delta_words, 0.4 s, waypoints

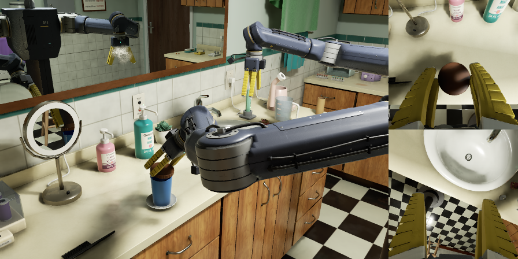R 242 399 1412, 0 100 0, 37 0 93, 110. L -105 526 1004, -51 76 41, 62 0 78, 71. Camera 668, 0 37 93, 100 -1 0

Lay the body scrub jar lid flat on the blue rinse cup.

R right 0 L right 1 down 3 tipaway 0 close 20
